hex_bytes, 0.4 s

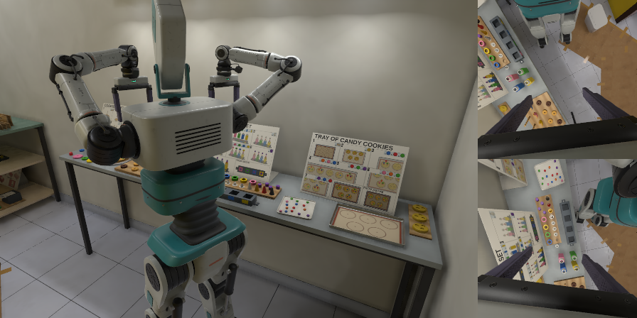R -64 301 1324, 0 100 0, -74 0 -67, 128. L -445 302 1233, 0 100 0, -74 0 -67, 128. Base. Camera 688, 0 38 93, 100 -1 0

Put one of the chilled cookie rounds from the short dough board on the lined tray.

80080080080080080000080080080080080080000083B808AAD
